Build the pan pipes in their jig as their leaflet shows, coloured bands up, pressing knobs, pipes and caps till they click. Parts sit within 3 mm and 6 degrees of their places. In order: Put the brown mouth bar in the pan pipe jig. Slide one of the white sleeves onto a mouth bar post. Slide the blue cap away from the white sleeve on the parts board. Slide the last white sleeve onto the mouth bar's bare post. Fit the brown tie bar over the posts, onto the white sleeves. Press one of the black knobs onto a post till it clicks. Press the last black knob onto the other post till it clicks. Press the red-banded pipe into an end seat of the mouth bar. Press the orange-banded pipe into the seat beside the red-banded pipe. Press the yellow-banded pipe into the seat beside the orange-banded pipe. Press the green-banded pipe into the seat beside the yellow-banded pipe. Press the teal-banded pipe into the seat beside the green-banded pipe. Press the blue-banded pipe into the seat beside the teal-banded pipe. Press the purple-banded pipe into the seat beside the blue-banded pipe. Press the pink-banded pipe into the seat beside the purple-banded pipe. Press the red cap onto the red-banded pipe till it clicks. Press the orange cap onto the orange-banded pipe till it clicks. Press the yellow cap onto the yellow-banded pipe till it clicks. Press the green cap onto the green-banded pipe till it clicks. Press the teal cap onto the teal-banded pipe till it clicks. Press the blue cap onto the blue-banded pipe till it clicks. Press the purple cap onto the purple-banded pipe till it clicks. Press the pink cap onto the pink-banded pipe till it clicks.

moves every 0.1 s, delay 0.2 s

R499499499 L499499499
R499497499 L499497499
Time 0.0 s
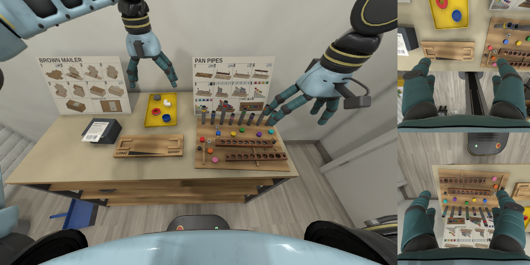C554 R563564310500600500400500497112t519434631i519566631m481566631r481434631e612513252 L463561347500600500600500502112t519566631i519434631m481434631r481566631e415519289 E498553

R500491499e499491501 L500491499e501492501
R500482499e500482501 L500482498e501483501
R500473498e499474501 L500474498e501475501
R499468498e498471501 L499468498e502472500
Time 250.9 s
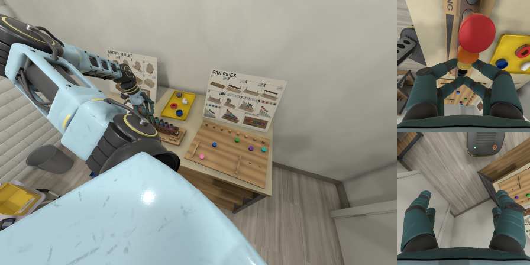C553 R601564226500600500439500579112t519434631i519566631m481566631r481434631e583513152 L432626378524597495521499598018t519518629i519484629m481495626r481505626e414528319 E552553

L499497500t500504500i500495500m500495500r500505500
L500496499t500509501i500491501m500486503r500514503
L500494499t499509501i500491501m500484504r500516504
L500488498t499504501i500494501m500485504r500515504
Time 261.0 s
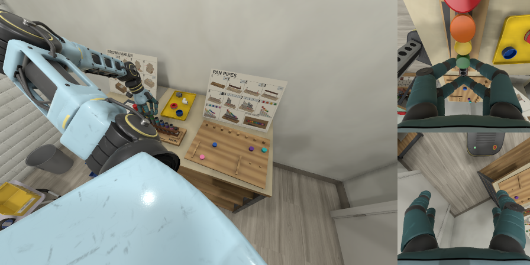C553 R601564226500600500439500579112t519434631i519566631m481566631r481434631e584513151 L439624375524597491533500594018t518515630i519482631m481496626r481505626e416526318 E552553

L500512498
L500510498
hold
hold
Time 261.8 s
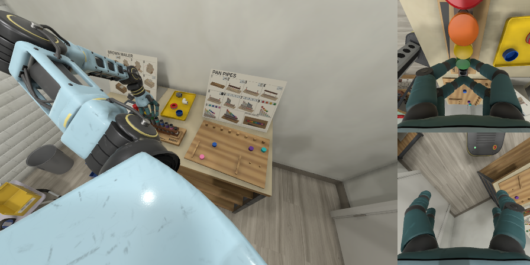C553 R601564226500600500439500579112t519434631i519566631m481566631r481434631e583513152 L439627376523597493533499594017t518515630i519482630m481496626r481505626e416528321 E552553

hold
hold
L499506500t500483493i500526488m500517490r500483490
L498501500t500500501i500501500m500499500r500501500
L498499500t500502500i500498500m500498500r500502500
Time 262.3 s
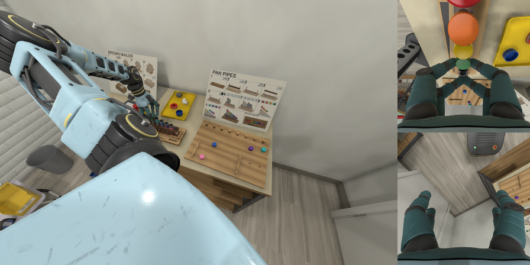C553 R601564226500600500439500579112t519434631i519566631m481566631r481434631e583513153 L439627376523597493533499594017t518515630i519482630m481496626r481505626e416528321 E552553

L498498500499500498500t500504500i500496500m500496500r500504500
L499497499t500510500i500491500m500486502r500513502
L500494499t500512500i500489500m500484503r500516503
L501486498t500507500i500494500m500484503r500515503
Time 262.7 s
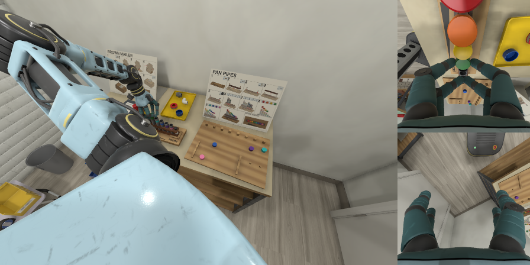C553 R601563226500600500439500579112t519434631i519566631m481566631r481434631e584513151 L439627375524597492533500594025t518519630i519478631m481492627r481509627e416527319 E552553

L503477497t500502500i500499500m500489502r500510502
L515472495r500506501e498488489
L530473492500499500500m500496501r500504501
L549481488500498500500
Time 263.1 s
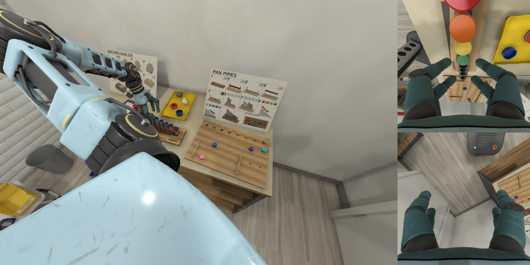C553 R601563226500600500439500579112t519434631i519566631m481566631r481434631e584513151 L439622375524597492533500594041t518528631i519471631m481476630r481524630e416524317 E552553

L563489484500497500500
L572498482500496500500
L575504482499495499500
L576509481499495499500
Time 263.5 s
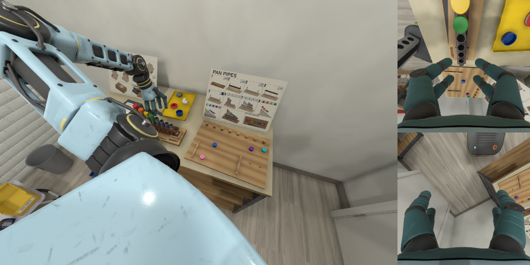C553 R601563226500600500439500579112t519434631i519566631m481566631r481434631e584513152 L457616371524597493531500595039t518527631i519472631m481473631r481527631e419520317 E552553

L576511481500495499500
L575513481500494499500
L575514481500493498500e521529533
L576516481500493498500
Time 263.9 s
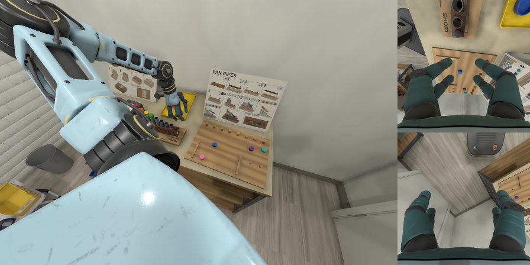C553 R601564226500600500439500579112t519434631i519566631m481566631r481434631e583512151 L480618366524597493526500597039t518527631i519472631m481473631r481527631e424521324 E552553

L575517480500494498500
Re500500499 L562514485501494498500e503613519
L547511491501493498500e505626503
L538509495501493498500e517608495
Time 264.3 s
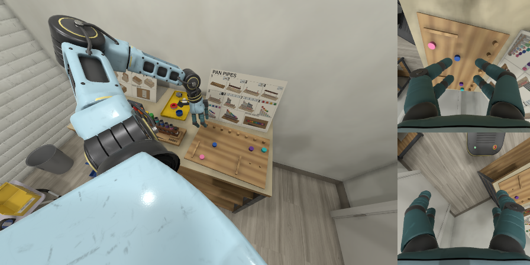C553 R601564226500600500439500579112t519434631i519566631m481566631r481434631e583513151 L507624359524597494520501598039t518527631i519472631m481473631r481527631e431536336 E552553

L541511492501494499500e534580496
L553515487501495500500e550565498
L566517483501495500500
L573519481501495500500
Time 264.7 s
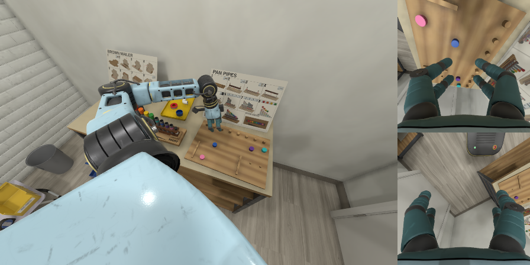C553 R601563226500600500439500579112t519434631i519566631m481566631r481434631e584513151 L523627356526597496512501599039t518527631i519472631m481473631r481527631e436573337 E552553

L575520481501494500500
L574521481501495500500
L574521480501495499500
L574522480501496499500
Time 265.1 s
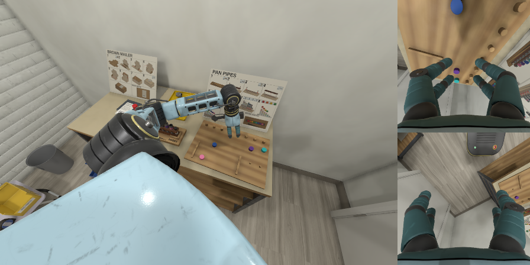C553 R601564226500600500439500579112t519434631i519566631m481566631r481434631e583513151 L546634351525597498505501600039t518527631i519472631m481473631r481527631e458590335 E552553

L573523481502497499500
L570523482502498499500
L563522484
L548518487
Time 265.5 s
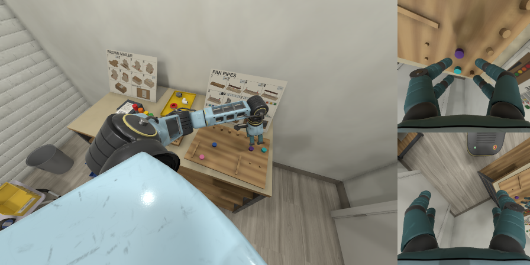C553 R601564226500600500439500579112t519434631i519566631m481566631r481434631e583513151 L572642345525597499500501600039t518527631i519472631m481473631r481527631e483595330 E552553

L532513491
L516507495
hold
hold
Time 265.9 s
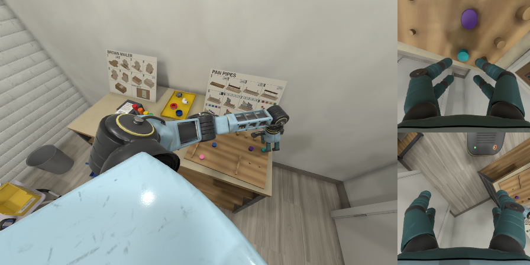C553 R600564226500600500439500579112t519434631i519566631m481566631r481434631e582513151 L592650340525597500499500600039t518527631i519472631m481473631r481527631e503591321 E552553

hold
hold
hold
hold
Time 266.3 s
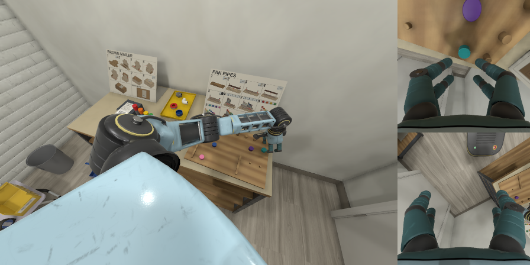C553 R600564226500600500439500579112t519434631i519566631m481566631r481434631e583513151 L593650340526597501499500600039t518527631i519472631m481473631r481527631e504591321 E552553

L499500500
hold
L499500500
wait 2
L499509500t500499500i500501500
L499518500t500494499i500511498m500511498r500489498
L498520500t500497500i500504500m500503500r500497500
L498515500500499500500t500492499i500513497m500514497r500486497
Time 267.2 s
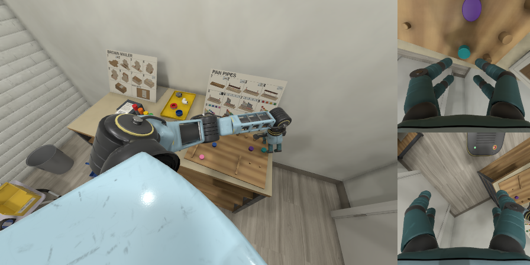C553 R600564226500600500439500579112t519434631i519566631m481566631r481434631e583513151 L593651340526597501499500600039t518527631i519472631m481473631r481527631e504591321 E552553

Lt500501501i500499501m500499501r500501501
L499503500i500497501m500497501r500503501
hold
hold
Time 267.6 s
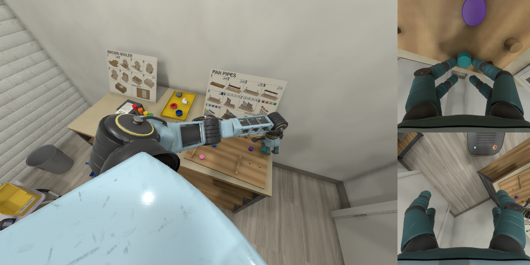C553 R600564226500600500439500579112t519434631i519566631m481566631r481434631e583513151 L593657340526597501498500600025t518522630i519481630m481481630r481519630e505592319 E552553

hold
Lt500495500i500505500m500505500r500495500
L500500501i500505500m500505500r500495500
Lt500495500i500505500m500505500r500495500
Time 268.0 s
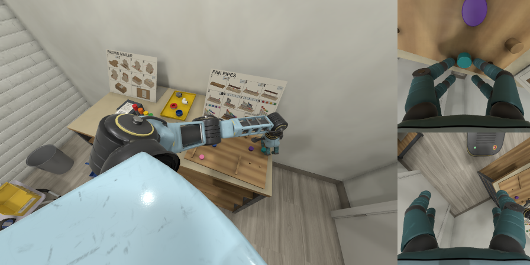C553 R600564226500600500439500579112t519434631i519566631m481566631r481434631e583513151 L593657340526597501498500600032t518524631i519476631m481476631r481523631e506591319 E552553

Lt500495500i500505500m500505500r500495500
Lt500498499i500503499m500502499r500498499
Lt500495498i500508497m500507497r500493497
L498498499t500492497i500514495m500511496r500489496
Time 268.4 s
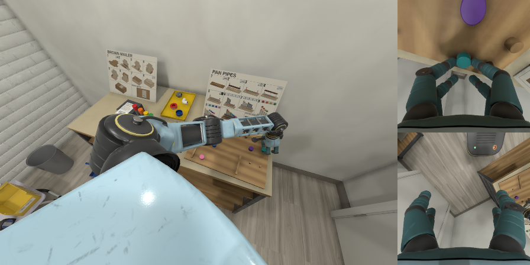C553 R600564226500600500439500579112t519434631i519566631m481566631r481434631e583513151 L593658340526597501498500600022t518519631i519481631m481483631r481517631e506591319 E552553

L498495499t500491497i500515495m500512496r500488496
L496488500t500490497i500515495m500509497r500491497
L492480502m500506498
L478474505499501500500
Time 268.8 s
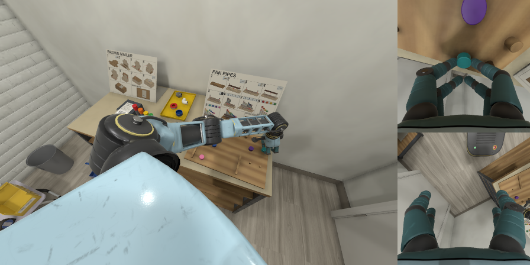C553 R600564226500600500439500579112t519434631i519566631m481566631r481434631e583513151 L593657340526597501498500600020t518518631i519482631m481492627r481507627e506591319 E552553

L460471508499502500500m500503499
L443473511499503500500e443513524
L432475514500504500500
L427478515500505501500
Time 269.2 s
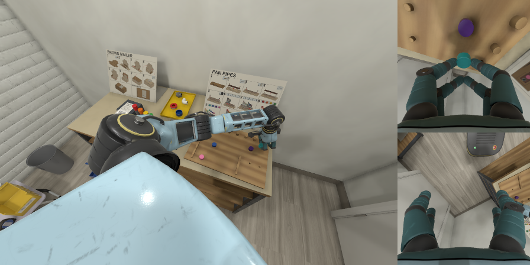C553 R600564226500600500439500579112t519434631i519566631m481566631r481434631e583513151 L582646343526596500500500600020t518518631i519482631m481493627r481507627e492594327 E552553

L425480516499506501500
L425482515499507501500
L425483515499507501500
L424484515499507501500
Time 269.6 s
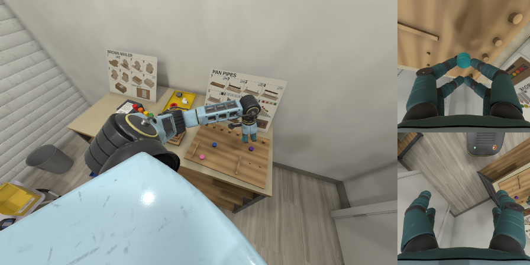C553 R601563226500600500439500579112t519434631i519566631m481566631r481434631e583513151 L560640347527596499505499600020t518518631i519482631m481493627r481507627e473595332 E552553

L424485516499508501500
L423486516499508501500
L425487516499508501500
L436488513499507501500
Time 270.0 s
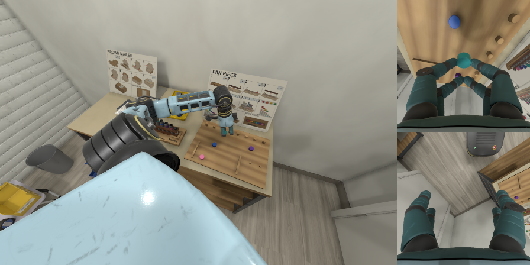C553 R601563226500600500439500579112t519434631i519566631m481566631r481434631e583513151 L533635353527596497514500599020t518518631i519482631m481493627r481507627e447586336 E552553

L450490508499506501500e483390507
L460491506500505501500
L458491508500504501500
L445489513500504500500
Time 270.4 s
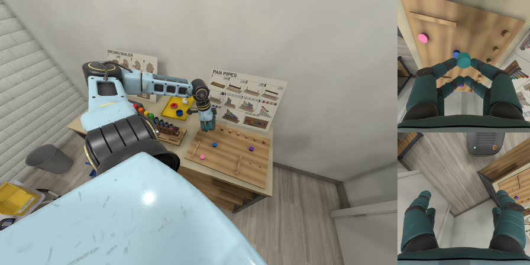C553 R601563226500600500439500579112t519434631i519566631m481566631r481434631e584513151 L511631357525597494523500597020t518518631i519482631m481493627r481507627e431546338 E552553

L432488516500505500500
L424488517500505500500
L422489517500505500500
L423490516500505500500
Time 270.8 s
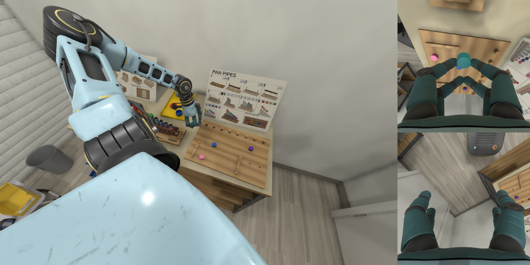C553 R601563226500600500439500579112t519434631i519566631m481566631r481434631e583513151 L489627362525597493528500596020t518518631i519482631m481493627r481507627e428526330 E552553

L425491515500504501500
L428492514
L434494513
L449497510
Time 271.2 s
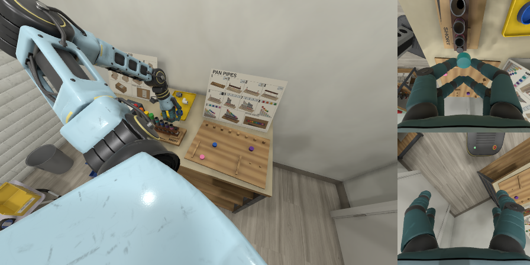C553 R601563226500600500439500579112t519434631i519566631m481566631r481434631e584513151 L463624368525596492532500595020t518518631i519482631m481493627r481507627e421521321 E552553

L465499506
L482500503
hold
hold
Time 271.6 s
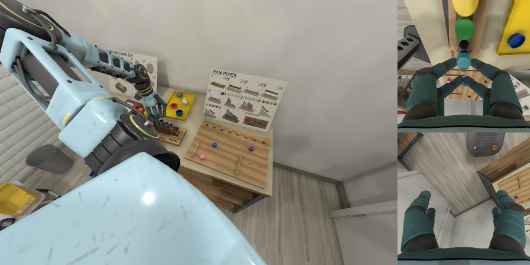C553 R601563226500600500439500579112t519434631i519566631m481566631r481434631e584513151 L449624371525597491533500595020t518518631i519482631m481493627r481507627e419522319 E552553

hold
hold
hold
hold
L500499498
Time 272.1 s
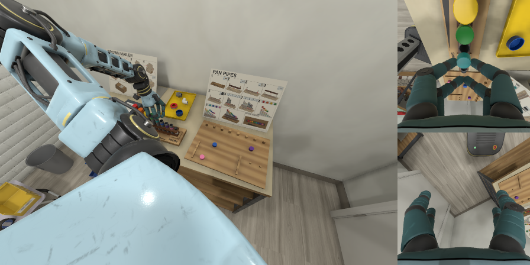C553 R601563226500600500439500579112t519434631i519566631m481566631r481434631e584513151 L449624371524597491533500594020t518518631i519482631m481493627r481507627e419522319 E552553

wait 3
L494501501t500488496i500520492m500507497r500493497
L489504504t500479490i500533482m500520488r500480488
L490506504t501471484i500542471m500529478r500471478
L494507502r500471478
L498508500t500471485i500543470m500529478r500471478
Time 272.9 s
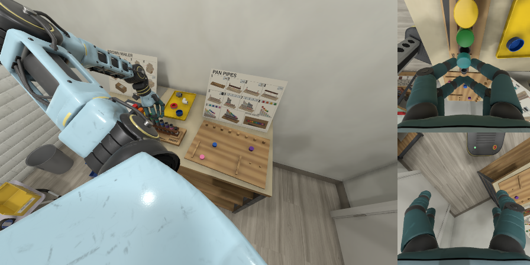C553 R601563226500600500439500579112t519434631i519566631m481566631r481434631e584513151 L447624372524597491533500594019t518518630i519483631m481494627r481506627e418523319 E552553

L499509499i500543469
L500510498
L500511498
L501512498
